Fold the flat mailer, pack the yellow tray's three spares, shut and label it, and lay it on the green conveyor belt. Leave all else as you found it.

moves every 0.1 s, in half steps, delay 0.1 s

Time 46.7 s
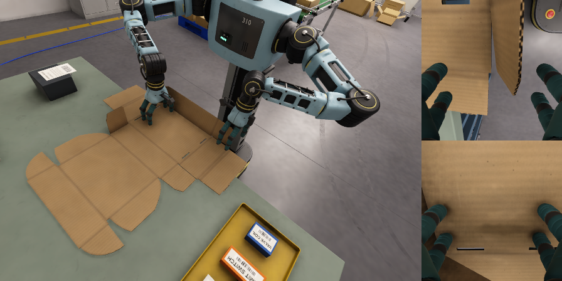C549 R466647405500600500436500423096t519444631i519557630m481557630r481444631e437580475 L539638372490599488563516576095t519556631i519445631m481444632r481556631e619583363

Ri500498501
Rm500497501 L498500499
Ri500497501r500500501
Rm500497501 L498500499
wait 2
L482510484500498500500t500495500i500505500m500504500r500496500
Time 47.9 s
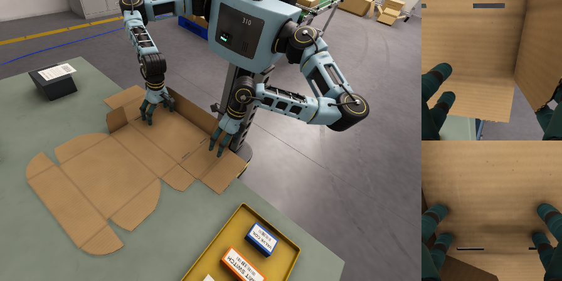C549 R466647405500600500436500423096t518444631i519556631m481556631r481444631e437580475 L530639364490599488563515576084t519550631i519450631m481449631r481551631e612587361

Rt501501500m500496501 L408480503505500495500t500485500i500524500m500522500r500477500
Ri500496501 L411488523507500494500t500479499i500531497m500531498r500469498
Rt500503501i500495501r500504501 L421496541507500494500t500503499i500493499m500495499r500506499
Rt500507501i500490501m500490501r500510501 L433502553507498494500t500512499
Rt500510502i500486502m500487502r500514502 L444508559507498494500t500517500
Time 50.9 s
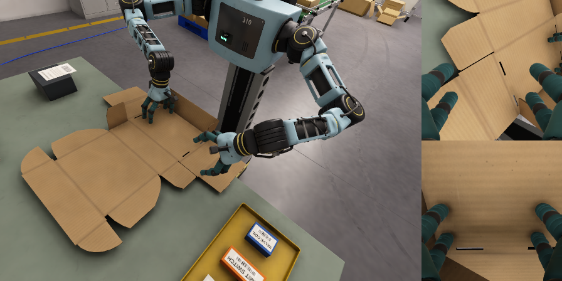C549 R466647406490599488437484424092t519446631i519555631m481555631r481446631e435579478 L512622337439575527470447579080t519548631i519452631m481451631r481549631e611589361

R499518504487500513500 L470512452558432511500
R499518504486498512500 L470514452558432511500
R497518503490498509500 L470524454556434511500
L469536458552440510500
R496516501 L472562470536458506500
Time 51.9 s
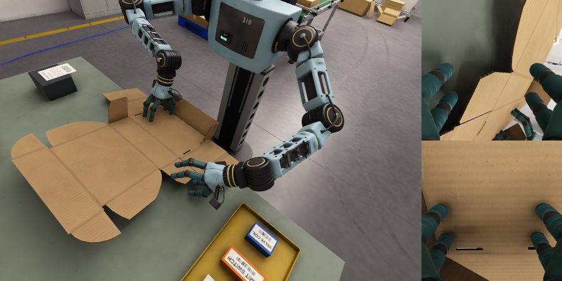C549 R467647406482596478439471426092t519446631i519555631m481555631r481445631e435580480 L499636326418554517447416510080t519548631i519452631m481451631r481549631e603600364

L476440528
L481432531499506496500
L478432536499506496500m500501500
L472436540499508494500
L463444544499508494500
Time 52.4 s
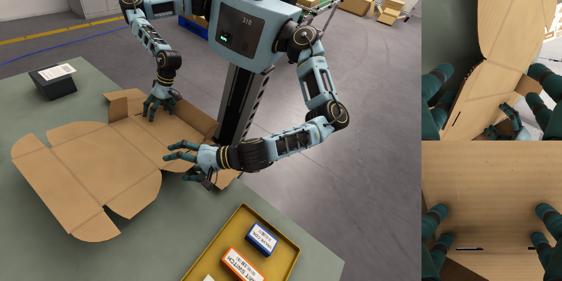C549 R467647406482596478439471426092t519446631i519555631m481555631r481446631e435580480 L494624332419556518446417513080t519548631i519452631m481450631r481549631e603595362

L456452548499508494500m500502500
L449466551499508494500
L445478552498508492500m500503501
L438492552497508488500m500504501
L435506548496506484500
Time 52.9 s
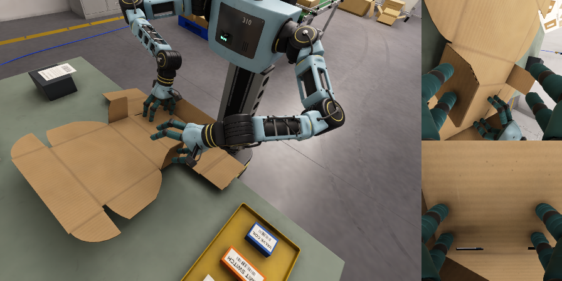C549 R467647406482596478439471426092t519446631i519555631m481555631r481446631e435580480 L484615342423560522442420517080t519548631i519452631m481450631r481549631e597593360

L436520544494506483500
L439534539494506483500
L442544534494504485500m500503500
L447546527495504487500
L463536519
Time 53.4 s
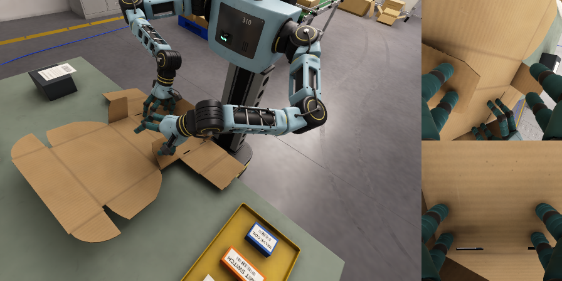C549 R467647406482596478439471426092t519446631i519555631m481555631r481445631e435580480 L472621351432570523434428523080t519548631i519452631m481452631r481549631e583592359

Lm500501500
Lm500498500
hold
L498502500
Li500500501
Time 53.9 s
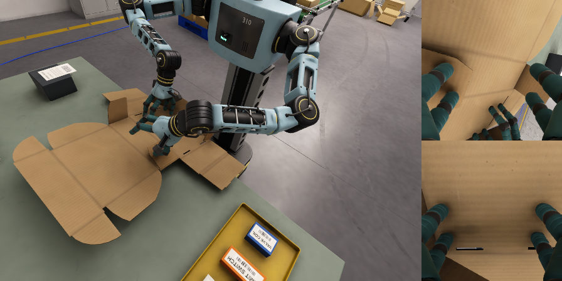C549 R467647406482596478439472426092t519446631i519555631m481555631r481445631e435580480 L469625352434572523433430524081t519548631i519451631m481452631r481549631e578593360

L505496497t500489500i500513501m500511500r500488500
L519488491502498501500i500513500
L530478487503498505500t500490500m500511500r500488500
L537474483504498507500t500489500i500511500m500511500r500488500e545492491
Re501502498 L539474480502498510500t500499500i500501500m500501500r500499500
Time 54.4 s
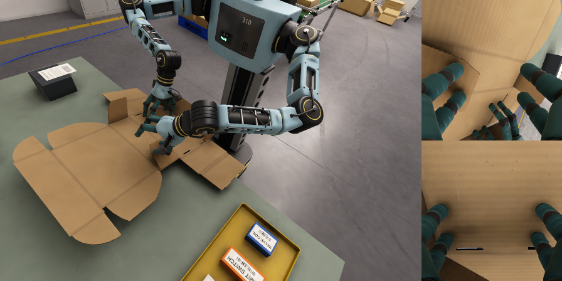C549 R467647406482596478439472426092t519446631i519555631m481555631r481445631e435580480 L472622351433570523434429523058t519537632i519463631m481463631r481537631e581593360

L540478478502496510500t500492498i500512498m500512498r500488498
L541484474505496511500t500483495i500526493m500526493r500474493
L543488473505496511500t500473492i500539486m500539486r500461486
L544494471505496511500t500475492i500535485m500535485r500465485
L544500469505496511500t500509504i500485505m500486505r500514505
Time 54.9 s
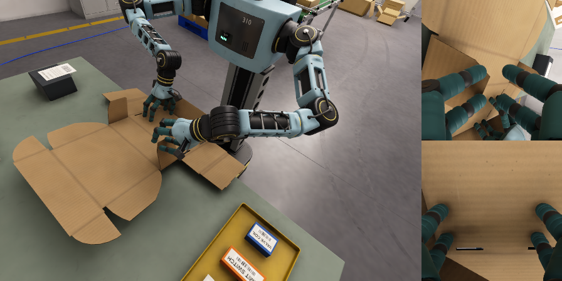C549 R467647406482596478439471426092t519446631i519555631m481555631r481446631e435579480 L481618346427564522439423519004t519514626i519493624m481493624r481507624e591592359

L544506467502496510500i500474509
L541510465502496510500m500476508r500521507
L546520450502492510500m500475506
L551526422504486516500m500472506
L555534396505480519500m500469506r500502500
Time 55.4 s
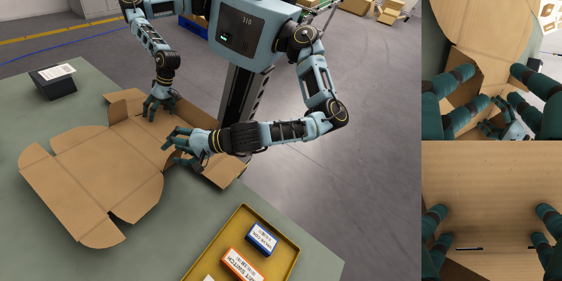C549 R467647406483596480439474425093t519446631i519555632m481555631r481445631e435579480 L490618337421557520445418515037t519527631i519473631m481489627r481527631e601593360

L553544385504476524500m500468505
R496516501497502503500 L538554392504472526500m500480500
L518574413503470528500m500490499
L492584440502472526500m500498500
L463576464501476520500m500509500
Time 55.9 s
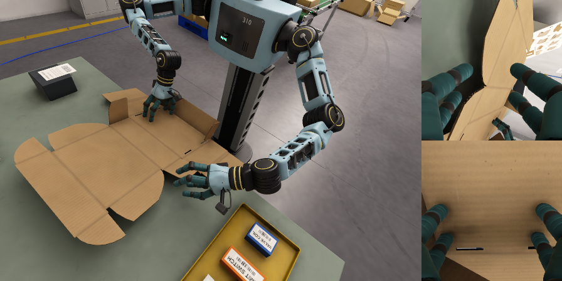C549 R467647406482596478440472425093t519446631i519555631m481555631r481445631e435579480 L499629316409541507459409504039t519527631i519472631m481456632r481528631e604599364

L437554484501484512500m500515500
L416530500499490506500m500514499
L404516511m500510499
L398508514
L415502512
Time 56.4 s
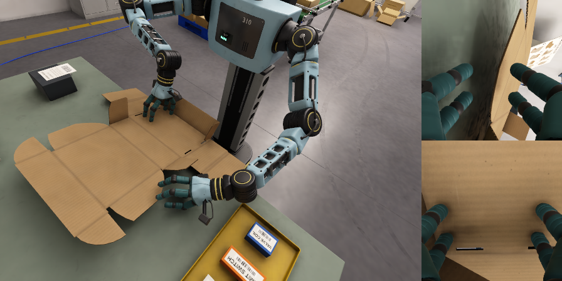C549 R467647406482596478440472426093t519446631i519555631m481555631r481445631e435579480 L485638313406534499466406500039t519527631i519472631m481470631r481528631e591607367

L447500509
hold
R496516499 L492500502
hold
hold
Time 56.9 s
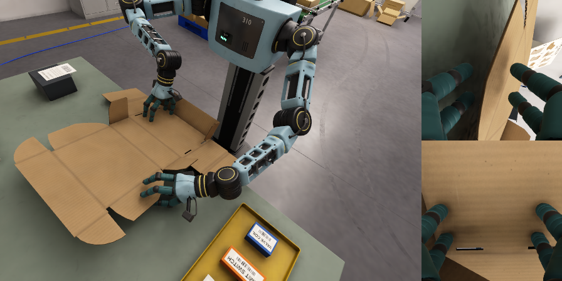C549 R467647406482596478440472426093t519446631i519555631m481555631r481445631e435579480 L476638314406534499466406500039t519527631i519472631m481472631r481528631e582607367

hold
hold
L498502500
hold
hold
L498502500
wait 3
L517498502501504496500t500512500i500489500m500489500r500511500e520490491
L536496504500506492500t500521500i500479500m500479500r500521500
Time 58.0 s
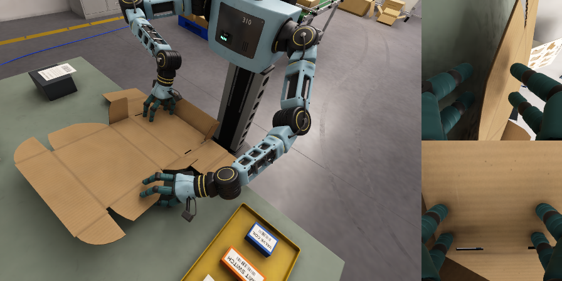C549 R467647406482596478440472426093t519446631i519555631m481555631r481445631e435579480 L476638314406534499466406500039t519527631i519472631m481472631r481528631e582607367

L552494504499508488500m500481500
L557496505499510488500i500487500
L557496505501510485500
L556498509501512485500
L548500519500514484500
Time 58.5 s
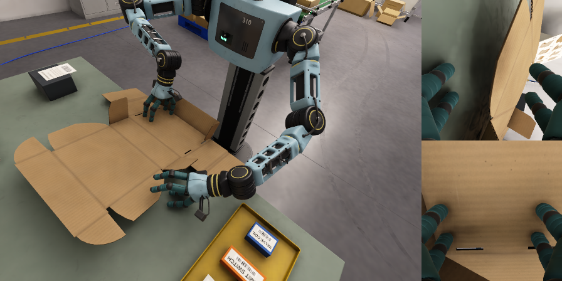C549 R467647406482596478440472426093t519446631i519555631m481555631r481445631e435580480 L487637315409542504458409502080t519548632i519452631m481452631r481548631e591604365

L540502531498516482500
L531502542498518482500
L522500548498516484500
L511498553499512488500
L503492549501508494500
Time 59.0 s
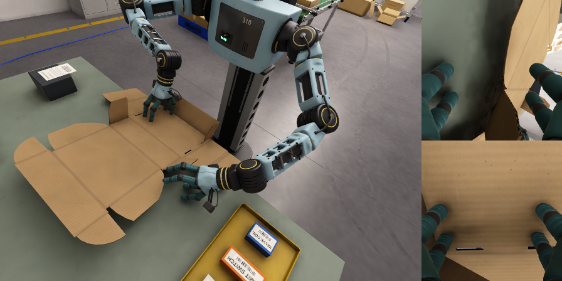C549 R467647406482596478440472426093t519446631i519555631m481555631r481445631e435580480 L495637323416552513448415509080t519548631i519452631m481452631r481549631e599601364

L500476535
L501456520500504498500
L497442515500504498500
L494438518499506496500
L485440524501506496500
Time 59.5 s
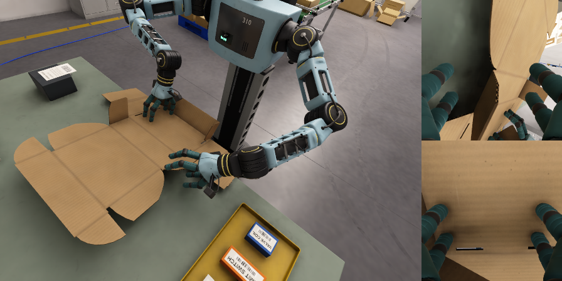C549 R467647406482596478440472426093t519446631i519555631m481555631r481445631e435580480 L495630329418555515446416511080t519548631i519452631m481452631r481549631e604597363

L478440530501508496500
L473446533499508496500e487476487
L466450537499508496500
L460460540499506494500
L453470542499506494500
